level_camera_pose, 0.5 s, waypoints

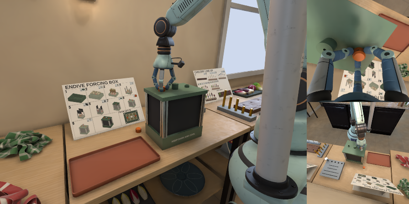R 42 173 683, -3 100 0, -95 -3 -32, 31, tips 0 -21 144, 22 13 146, -21 12 146. Base. Camera 449, 0 34 94, 100 0 0
R510543421497600500405497468031t500500500i500500500m500500500 B500500500

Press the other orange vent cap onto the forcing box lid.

R510540421497600500405497468041t500493501i504501501m496502501
